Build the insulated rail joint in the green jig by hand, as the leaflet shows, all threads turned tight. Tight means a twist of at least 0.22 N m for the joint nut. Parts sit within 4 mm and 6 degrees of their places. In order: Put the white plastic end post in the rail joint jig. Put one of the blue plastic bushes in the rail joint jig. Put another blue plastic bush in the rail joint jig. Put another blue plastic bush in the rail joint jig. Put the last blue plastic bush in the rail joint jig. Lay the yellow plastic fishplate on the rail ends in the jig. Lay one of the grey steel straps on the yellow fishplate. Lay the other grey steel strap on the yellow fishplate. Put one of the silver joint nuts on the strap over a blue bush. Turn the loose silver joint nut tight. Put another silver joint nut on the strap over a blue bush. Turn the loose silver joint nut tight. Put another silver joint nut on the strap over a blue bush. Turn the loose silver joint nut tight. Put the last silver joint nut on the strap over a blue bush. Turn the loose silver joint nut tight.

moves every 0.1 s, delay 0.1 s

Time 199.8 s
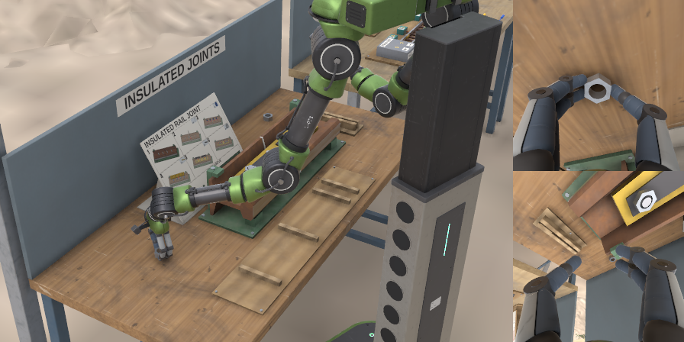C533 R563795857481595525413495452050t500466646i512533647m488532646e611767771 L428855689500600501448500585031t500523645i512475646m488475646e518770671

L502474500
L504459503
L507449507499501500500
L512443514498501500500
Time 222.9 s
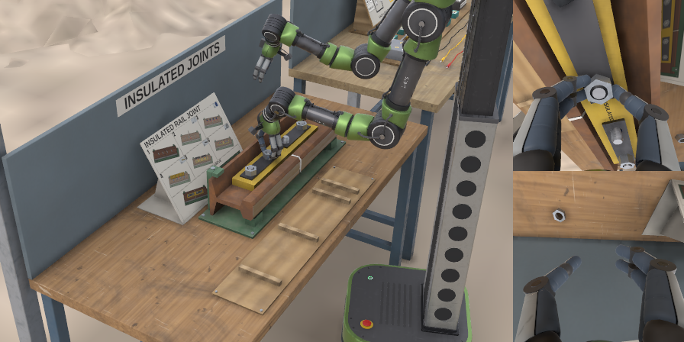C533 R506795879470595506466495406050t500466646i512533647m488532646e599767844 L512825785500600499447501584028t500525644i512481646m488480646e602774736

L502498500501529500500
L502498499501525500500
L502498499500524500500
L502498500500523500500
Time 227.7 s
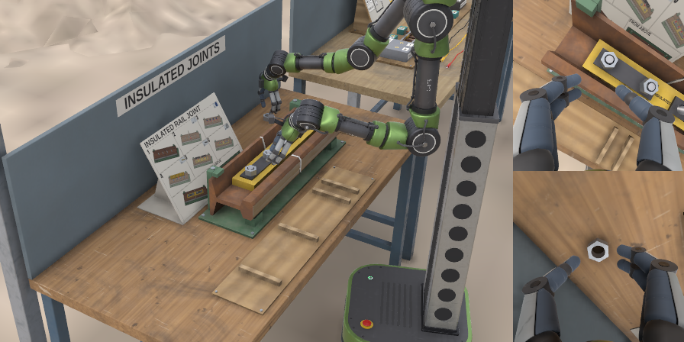C533 R514846908500600501556501417052t500465646i512534647m488534646e598764857 L514806751450586508507495600049t500534645i512467646m488468646e626776729

R500521500t500502500i500499500m500499500
R501514500t500505500i500495500m500496500
R501506500t500499501i500500501m500499501
hold
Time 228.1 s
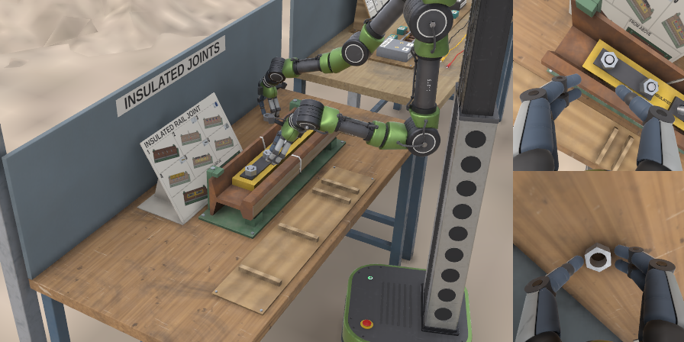C533 R513854908501600500556499417044t500470645i512530646m488531646e593761860 L514806752450586508507495600049t500534645i512467646m488468646e626776729

Rt500503500i500496500m500497500
Rt500505500i500494500m500495500
Rm500495500
Rt500505500i500495500m500495500
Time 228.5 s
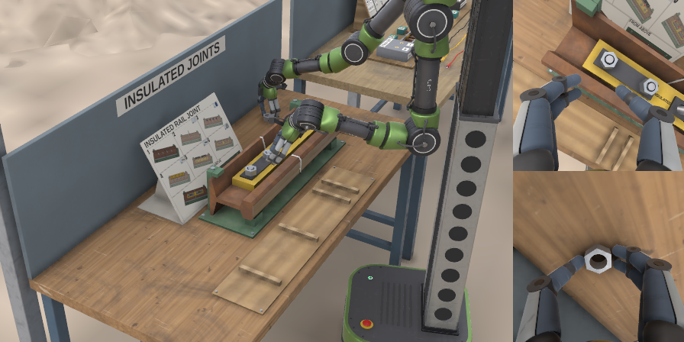C533 R513855908501600500556499417038t500472645i512527647m488528646e593761860 L514806751450586508507495600049t500534645i512467646m488468646e626776729

Rt500499500i500494500m500495500
Rt500501500i500499500m500499500
Rt500506498i500496498m500497499
Rt500512496i500494497m500495498
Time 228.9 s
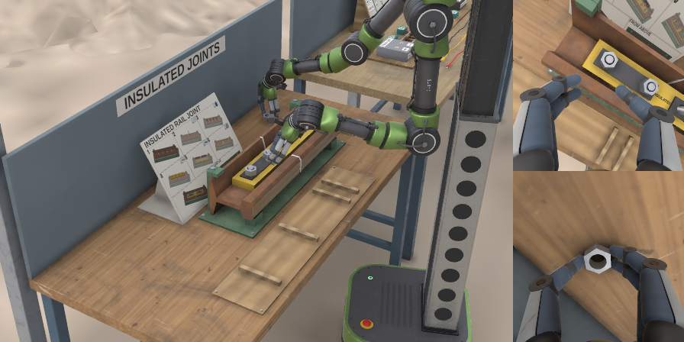C533 R513855908501600500556499417034t500473646i512524647m488524647e593761860 L514806751450586508507495600049t500534645i512467646m488468646e626776729

Rt500515496i500490497m500491498
Rt500513496m500491497
Ri500489497
Rt500511497m500490497
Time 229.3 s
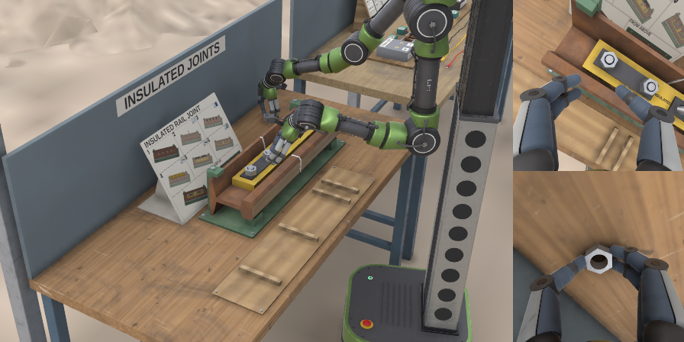C533 R513855908501600500556499417031t500476645i512524647m488524646e593761860 L514806752450586508507495600049t500534645i512467646m488468646e626776729

hold
hold
R500487499
R499475496
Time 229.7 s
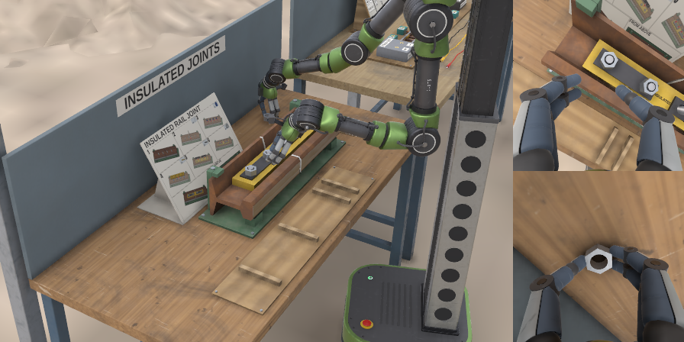C533 R513855908501600500556499417031t500476645i512524646m488524646e593761860 L514806752450586508507495600049t500534645i512467646m488468646e626776729

R496463486500497501500
R493457474500494500500
R491455461500492500500
R490457453500490500500 L501500499
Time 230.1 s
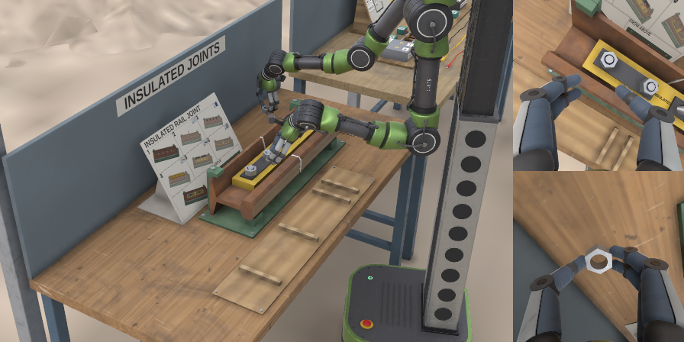C533 R511842903500600500559500419031t500476645i512524646m488524646e598765856 L514806752450586508507495600049t500534645i512467646m488468646e626776729

R492462447500489500500
R494465445500488499500
R497468443499488499500
R499469442499487499500
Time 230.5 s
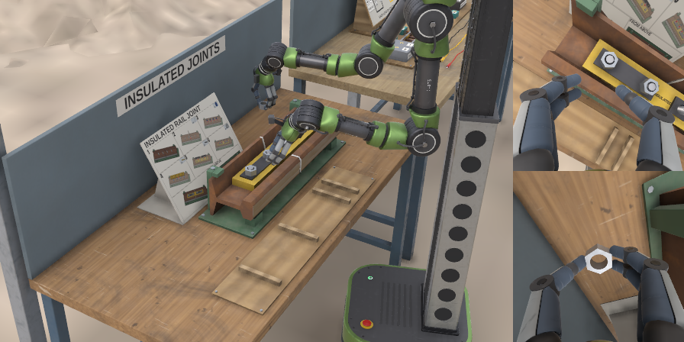C533 R508828884501600501570500428031t500476645i512524646m488524646e603768848 L514806751450586508507495600049t500534645i512467646m488468646e626776729

R502471441499487500500
R505473440499487500500
R508474440499487500500
R511476439499486499500
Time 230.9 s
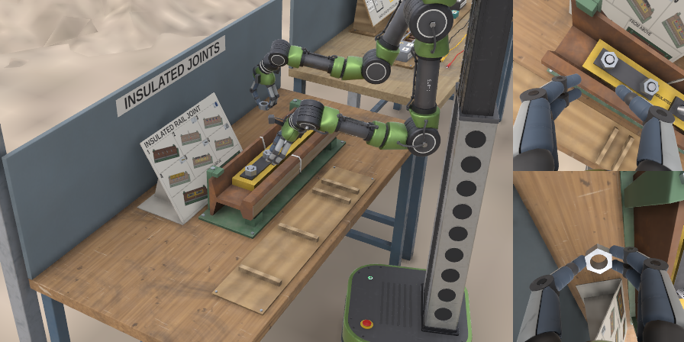C533 R509818862501600500580500441031t500476645i512524646m488524646e608771842 L514806751450586508507495600049t500534645i512467646m488468646e626776729

R514478440499486499500
R518480440500486499500
R521481441500486499500
R523484441499485499500
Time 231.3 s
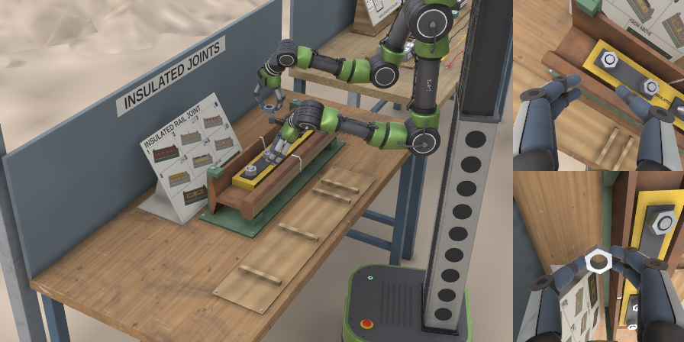C533 R514810840502600500590499456031t500476645i512524646m488524646e613772837 L514806751450586508507495600049t500534645i512467646m488468646e626776729

R526488441499485500500
R528495443499485500500
R527506450500487500500
R522517460500489499500
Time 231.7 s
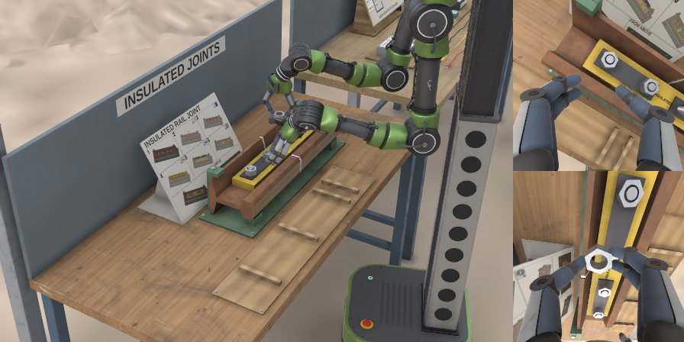C533 R523807819502600501596499473031t500476645i512524646m488524646e619774833 L514806751450586508507495600049t500534645i512467646m488468646e626776729

R514523476500493499500
R507523489
R503515498499499500500
hold
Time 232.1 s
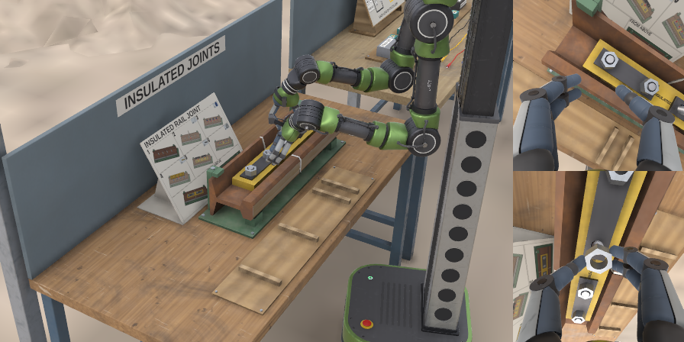C533 R527815811502600501598498481031t500476645i512524646m488524646e624775832 L514806751450586508507495600049t500534645i512467646m488468646e626776729

hold
R501499500
hold
R501500500
R500505501
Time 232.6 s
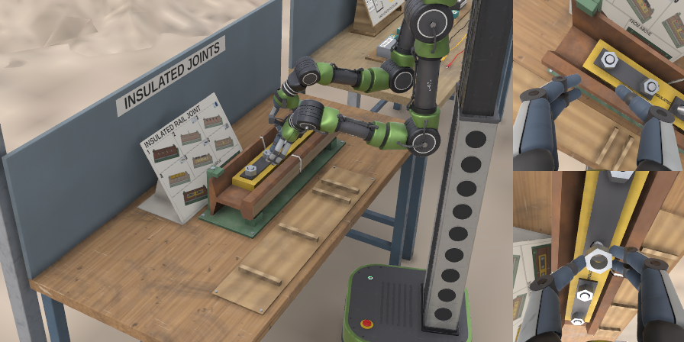C533 R528816811502600501598498481031t500476645i512524646m488524646e625775833 L514806751450586508507495600049t500534645i512467646m488468646e626776729

R500510501500500501500
R500512501
R501511500
R501509500
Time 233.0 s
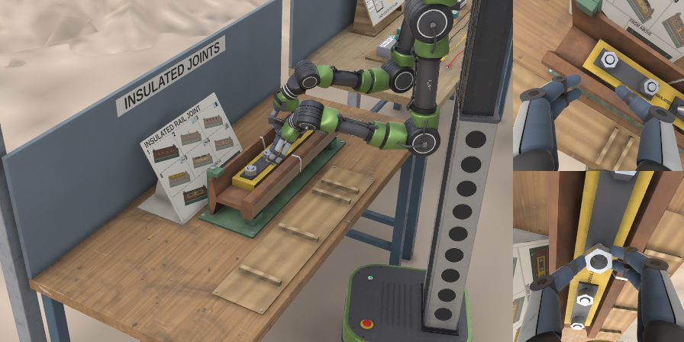C533 R527819811502600501598498481031t500476645i512524646m488524646e625775833 L514806751450586508507495600049t500534645i512467646m488468646e626776729

R501508500500501500500
R501505501500508500500
R501502501500515501500
R501501500500520501500
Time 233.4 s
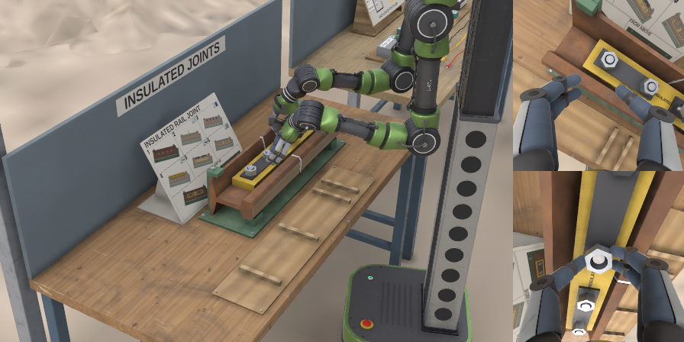C533 R527822811502600500597498476031t500476645i512524646m488524646e625775833 L514806751450586508507495600049t500534645i512467646m488468646e626776729

R501501500500521500500
R501500500500515500500
R501500501500508500500
hold
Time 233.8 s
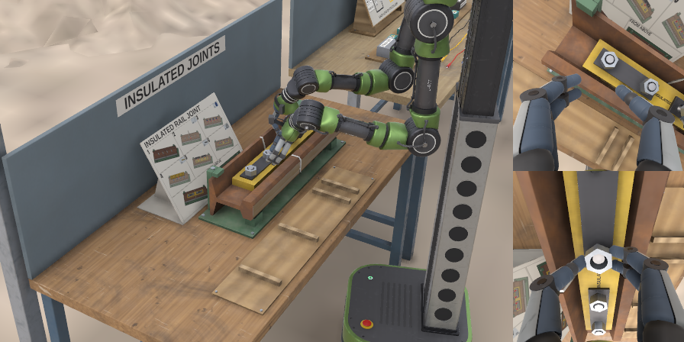C533 R527822811501600500590499456031t500476645i512524646m488524646e624775832 L514806751450586508507495600049t500534645i512467646m488468646e626776729

hold
R501501500t500508498i500492498m500493498
Rt500503499i500497499m500497499
R501500500t500499500i500501500m500501500
Rt500498500i500502500m500502500
Rt500497500i500503500m500503500
Rt500496500i500504500m500504500
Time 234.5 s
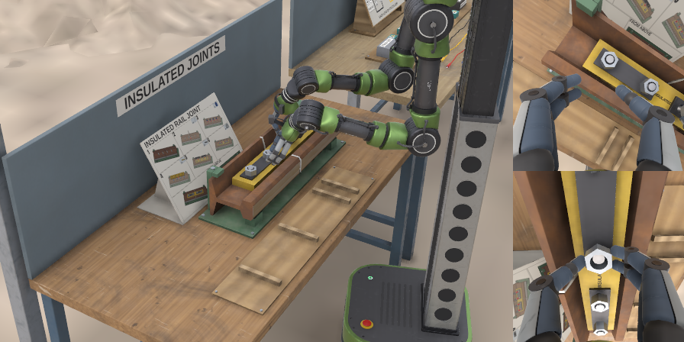C533 R527822811501600500589499455034t500474645i512526646m488526646e623775832 L514806751450586508507495600049t500534645i512467646m488468646e626776729

Rt500492500i500508500m500507500
hold
hold
hold
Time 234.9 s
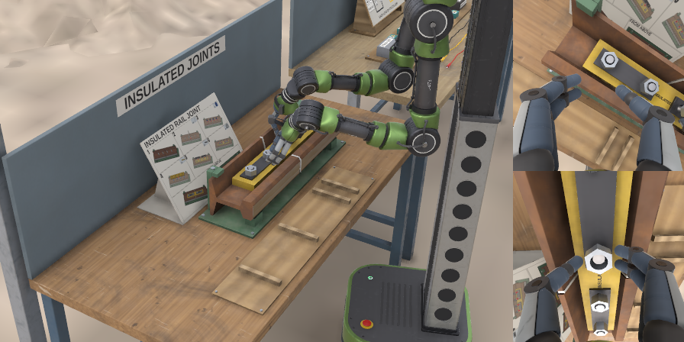C533 R527822811501600500589499455048t500467645i512532646m488532646e624775832 L514806751450586508507495600049t500534645i512467646m488468646e626776729

Rt500495500i500504500m500505500
R502498500500499500500t500494500i500505500m500506500
R503496499500497500500i500504500m500504500
R506494497500495500500t500490500i500510500m500510500
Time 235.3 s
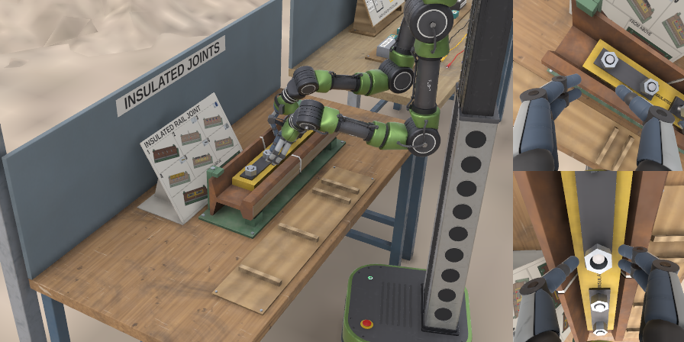C533 R527822811501600500589499455058t500462645i512537646m488537646e624775832 L514806751450586508507495600049t500534645i512467646m488468646e626776729

R509492495500493501500t500496500i500504500m500504500
R511493494500491501500t500490500i500511500m500511500
R512495494500490501500t500497500i500504500m500504500
R511499494500489500500t500490500i500511500m500511500
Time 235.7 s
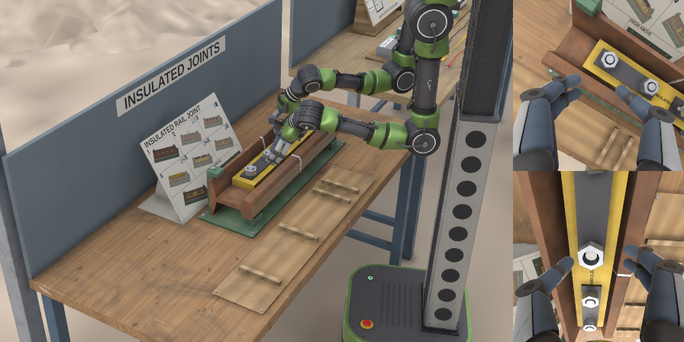C533 R530819809501600500593500464076t500453645i512546647m488546646e626775832 L514806751450586508507495600049t500534645i512467646m488468646e626776729

R511502494500489500500t500484500i500516500m500516500
R511504494499490501500
R510505494499492501500
R508506496500494501500
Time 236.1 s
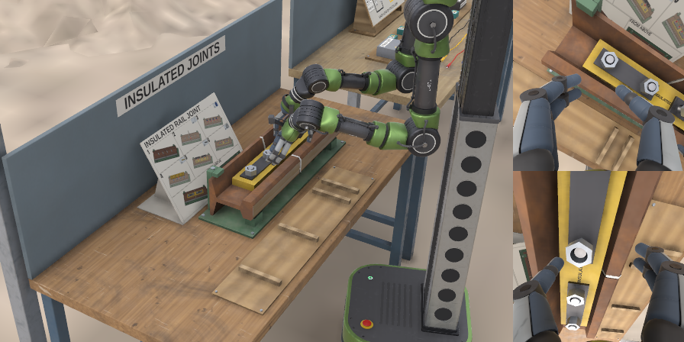C533 R534820807500600500597500476106t500438645i512561647m488561647e630776834 L514806751450586508507495600049t500534645i512467646m488468646e626776729

R507505500500496500500
R514503515
R523501528
R533501525t500500501
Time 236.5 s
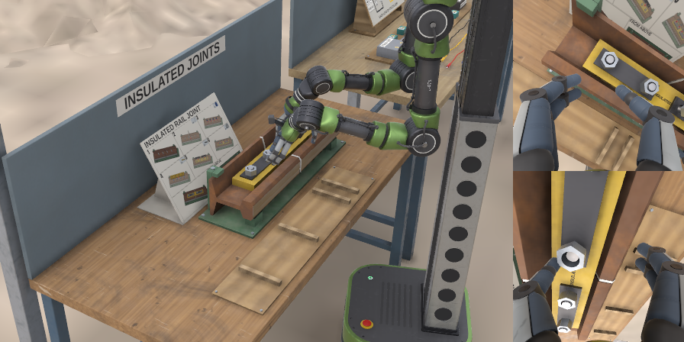C533 R537822809500600500598500481112t500434644i512562647m488562646e634776835 L514806751450586508507495600049t500534645i512467646m488468646e626776729

R537500509t500504502
R532500489t500507502
R520500473t500509503
R502500466t500507502
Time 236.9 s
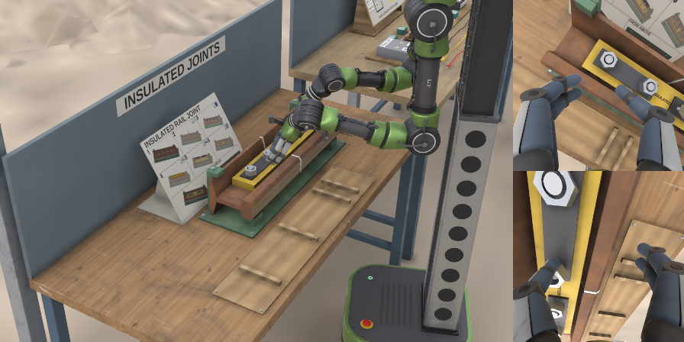C533 R548822812500600500598500480110t500435645i512562647m488562646e645776839 L514806752450586508507495600049t500534645i512467646m488468646e626776729

R486501467
R473501480t500499500
R468500496t500496499
R472500515t500492498
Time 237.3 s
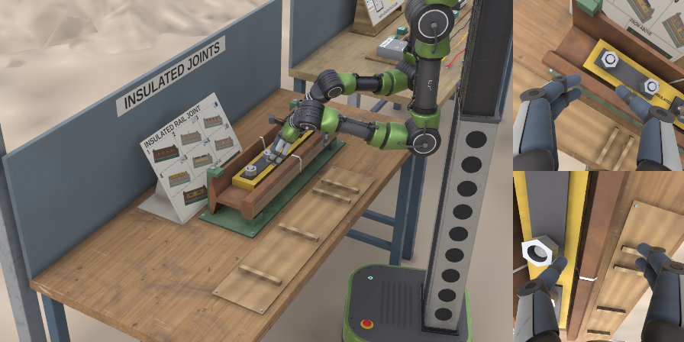C533 R544823802500600500598500481101t500444648i512562647m488562646e639776837 L514806751450586508507495600049t500534645i512467646m488468646e626776729

R482500528t500491498
R499500535t500491497
R515500533t500496499
R528500520
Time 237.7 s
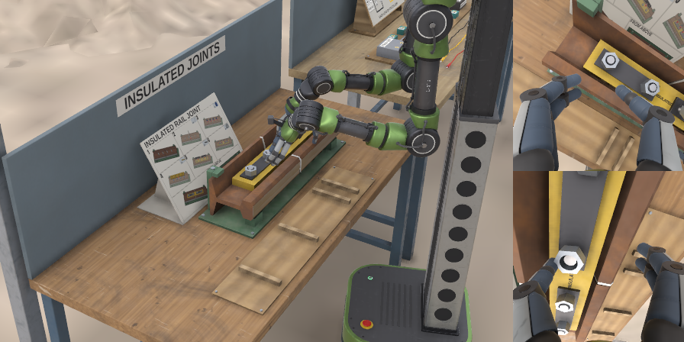C533 R538823810500600500598500482114t500432644i512562647m488562646e636776836 L514806751450586508507495600049t500534645i512467646m488468646e626776729

R534500504t500503501
R530500486t500506501
R519500473t500507502
R502500466t500507502
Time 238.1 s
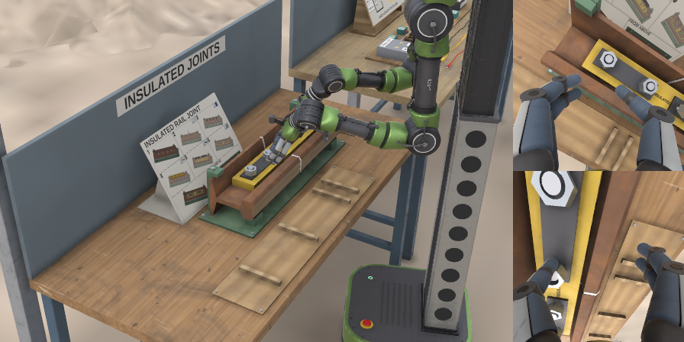C533 R549823812500600500598500479113t500433644i512562647m488562646e645776839 L515806752450586508507495600049t500534645i512467646m488468646e626776729

R485500467
R473500480
R468500495t500496499
R472500514t500493498
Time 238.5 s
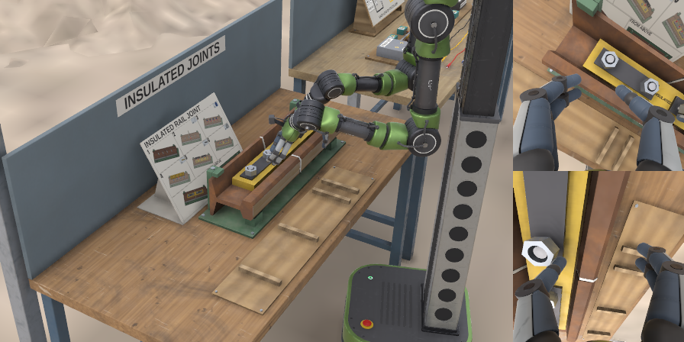C533 R544823802500600500598500481103t500443647i512562647m488562646e639776837 L514806751450586508507495600049t500534645i512467646m488468646e626776729

R482499528t500492498
R499500535t500492498
R515499533
R528500520
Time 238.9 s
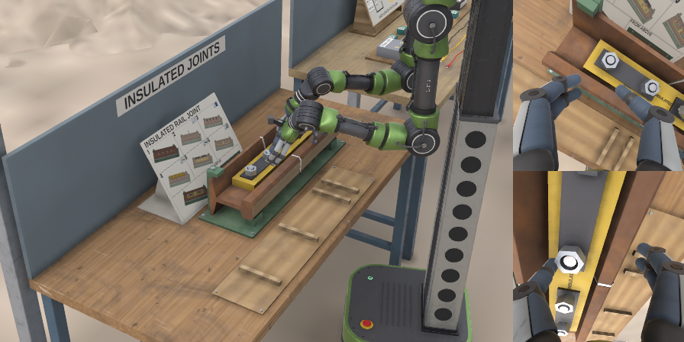C533 R538823810500600500598500481114t500432644i512562647m488562646e636776836 L514806751450586508507495600049t500534645i512467646m488468646e626776729

R534500504t500503501
R529501486t500505502
R519500473t500507502
R502500466t500507502
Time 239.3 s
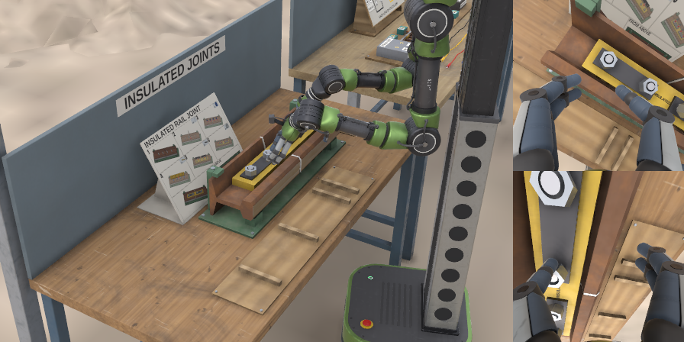C533 R548824812500600500598500479113t500432645i512562647m488562646e645776839 L515806752450586508507495600049t500534645i512467646m488468646e626776729

R486500466t500503501
R473500480
R468500493t500496499
R475499502t500493498
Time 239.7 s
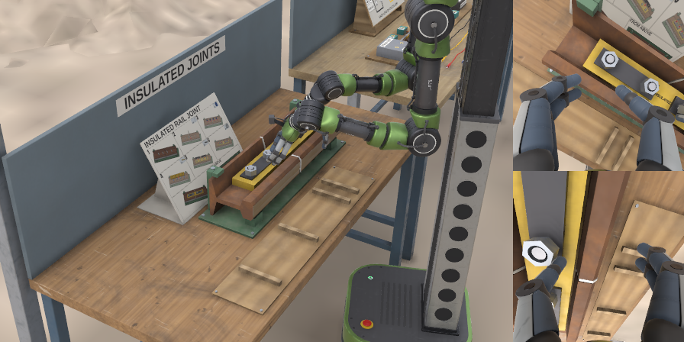C533 R544824802500600500598500480102t500443647i512562647m488562646e639776837 L514806751450586508507495600049t500534645i512467646m488468646e626776729

Rt500492498
Rt500493498
R501499502t500494499
hold
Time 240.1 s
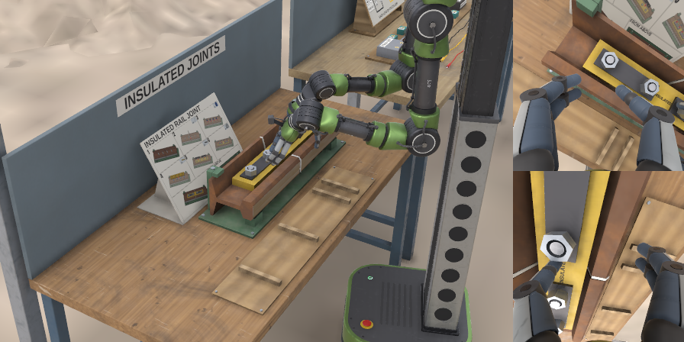C533 R539824803500600500598500481110t500436645i512562647m488562646e635776835 L514806751450586508507495600049t500534645i512467646m488468646e626776729

hold
R497500513t500499500
R495500524t500501500
R502500532
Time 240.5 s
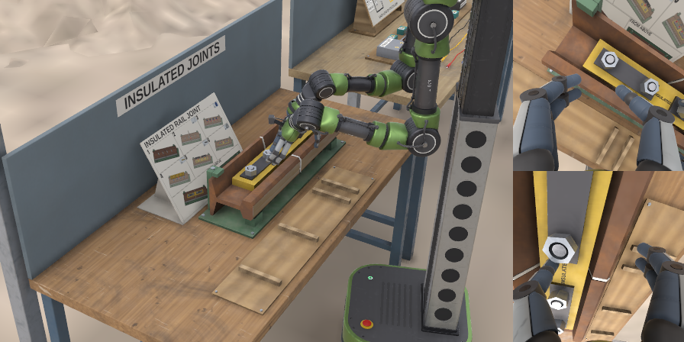C533 R538824805500600500598500481114t500432645i512562647m488562646e635776835 L514806751450586508507495600049t500534645i512467646m488468646e626776729

R514500530t500503501
R527500518t500504501
R534500504t500505501
R530501486t500507501
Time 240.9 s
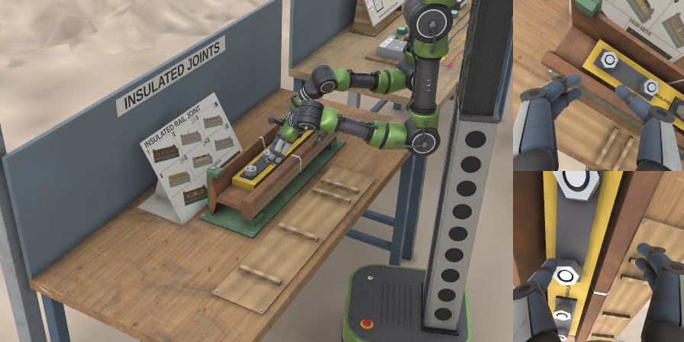C533 R543824814500600500598500481115t500431644i512562647m488562646e640776838 L514806752450586508507495600049t500534645i512467646m488468646e626776729

R520501473t500507502
R503501466t500506501
R487500467t500502501
R474500479t500499500
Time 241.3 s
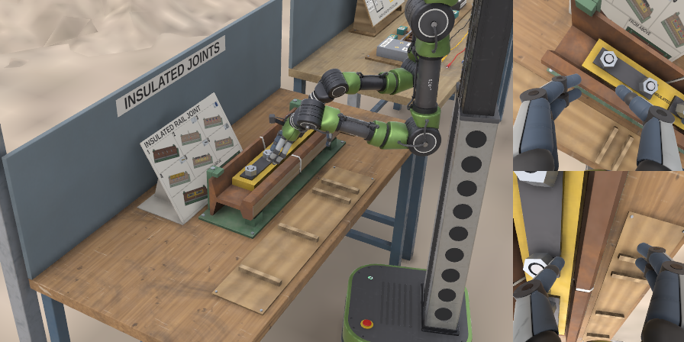C533 R549825806500600500598500480104t500441646i512562647m488562646e644776840 L515806752450586508507495600049t500534645i512467646m488468646e626776729

R468500494t500496499
R472500513t500492499
R481499526t500491498
R491499524t500491498
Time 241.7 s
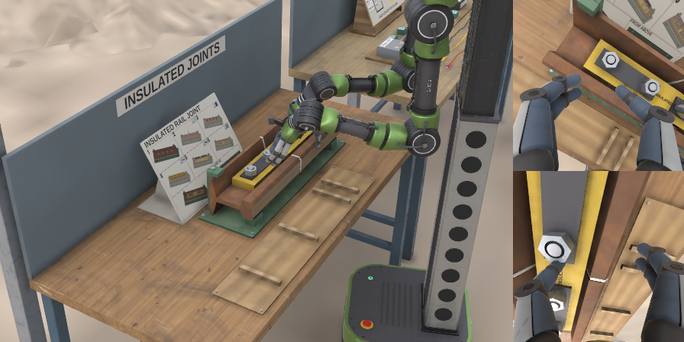C533 R538825804500600500598500482106t500439646i512562647m488562646e635776835 L514806751450586508507495600049t500534645i512467646m488468646e626776728

hold
hold
Rt500501500
Rt500502501
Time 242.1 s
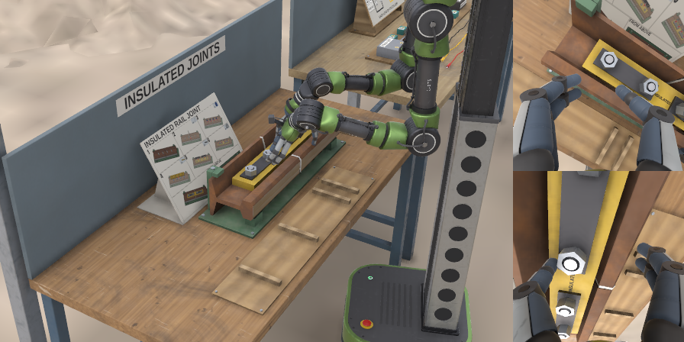C533 R537825809500600500598500481113t500432644i512562647m488562646e635776836 L514806752450586508507495600049t500534645i512467646m488468646e626776729

Rt500503501
Rt500504501
R504499505t500504501
R510499513t500504501
